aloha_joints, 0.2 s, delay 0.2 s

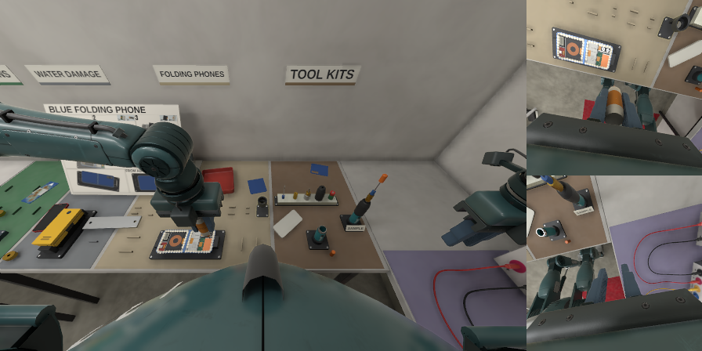R joints 87 103 -79 138 -83 95 35, 253 -378 1032, 0 0 -100, 0 -100 0, 26. L joints 105 44 -104 135 95 -79 90, 298 133 1001, 0 -1 -100, 1 -100 1, 23. Torso joints 429. Base. Head 0 46. Camera 105 1 1358, 70 0 -72, 0 -100 0
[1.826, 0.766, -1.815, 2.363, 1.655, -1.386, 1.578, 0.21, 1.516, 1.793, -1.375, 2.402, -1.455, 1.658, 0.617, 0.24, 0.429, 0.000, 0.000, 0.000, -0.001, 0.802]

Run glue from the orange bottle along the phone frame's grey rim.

[1.828, 0.768, -1.813, 2.366, 1.659, -1.388, 1.578, 0.12, 1.517, 1.795, -1.374, 2.405, -1.454, 1.658, 0.618, 0.24, 0.429, 0.086, -0.015, 0.000, 0.001, 0.801]
